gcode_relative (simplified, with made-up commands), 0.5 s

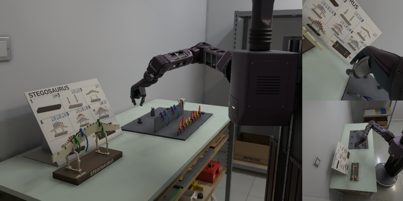R 453 -324 181, 2 0 -100, 92 -40 2, 8, tips 12 24 104, 13 54 105, 6 36 62, -8 34 55, -18 32 49. Base. Camera 342 908 474, 4 -97 -22, -100 -4 0

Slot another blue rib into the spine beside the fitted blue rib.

G91 G1 X-60.4 Y-103.3 Z-14.2 A0.2 B0.4 C0.2 S8.1
